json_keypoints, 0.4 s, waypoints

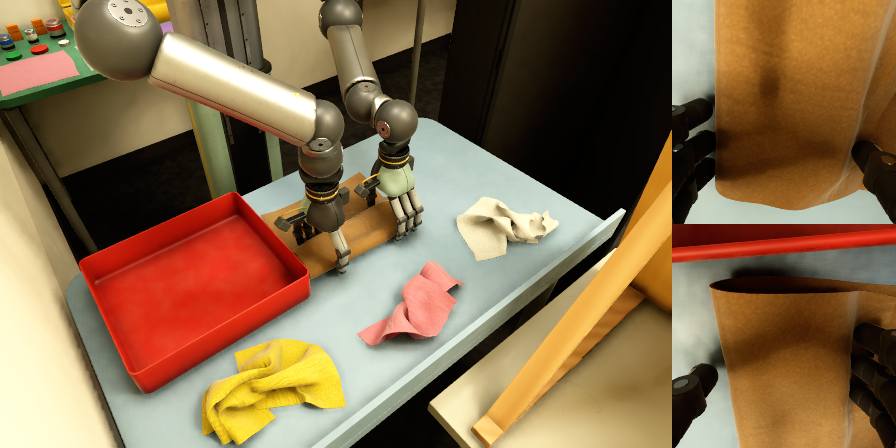R 455 -96 24, 0 -1 -100, -100 0 0, 92, tips 0 -56 145, 23 54 147, 0 54 147, -23 54 146. L 457 72 24, 0 0 -100, -100 0 0, 93, tips 0 57 145, 23 -55 147, 0 -53 147, -23 -55 147. Base. Camera 974 -440 714, -58 41 -70, 60 80 -2
{"right": {"points": [454.3, -95.0, 144.5, 510.7, -95.6, 24.7, 398.7, -96.1, 24.3], "thumb": [0.0, -55.7, 145.3], "index": [23.0, 54.3, 146.8], "middle": [0.0, 54.0, 146.8], "ring": [-23.0, 53.6, 146.4]}, "left": {"points": [456.9, 71.7, 143.9, 400.2, 71.8, 24.0, 512.8, 72.3, 23.7], "thumb": [0.0, 57.0, 145.3], "index": [23.0, -55.5, 146.8], "middle": [0.0, -53.4, 146.7], "ring": [-23.0, -54.9, 147.1]}, "base": [0.0, 0.0, 0.000]}

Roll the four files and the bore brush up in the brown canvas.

{"right": {"points": [459.4, -94.9, 144.9, 510.0, -95.6, 25.1, 409.9, -95.9, 24.6], "thumb": [0.0, -51.2, 144.9], "index": [23.0, 47.2, 146.8], "middle": [0.0, 46.7, 146.7], "ring": [-23.0, 45.4, 146.4]}, "left": {"points": [461.5, 71.3, 144.5, 416.4, 71.7, 24.3, 507.9, 72.2, 24.8], "thumb": [0.0, 52.0, 145.2], "index": [23.0, -49.5, 146.8], "middle": [0.0, -47.5, 146.7], "ring": [-23.0, -49.2, 147.1]}}
